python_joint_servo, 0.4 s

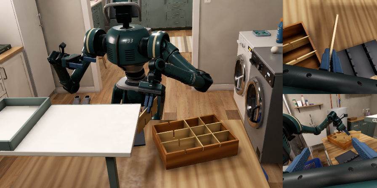R joints 28 22 -2 125 -73 81 -34, 354 -67 1177, -4 100 -7, 100 5 9, 110. L joints 33 57 -16 123 -129 91 36, 491 324 1043, 62 -1 -79, 0 -100 0, 4. Torso joints 414. Base. Camera 1417 771 1632, -80 -41 -44, -42 90 -7
right.servo_j([0.493, 0.376, -0.042, 2.188, -1.278, 1.405, -0.594])
right.gripper.move(0.110)
left.servo_j([0.576, 1.000, -0.285, 2.142, -2.243, 1.588, 0.621])
left.gripper.move(0.004)
torso.move(0.414)
base.move(0.000, 0.000, 0.000)

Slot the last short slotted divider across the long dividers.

left.servo_j([0.539, 1.051, -0.249, 2.074, -2.355, 1.638, 0.806])
left.gripper.move(0.000)
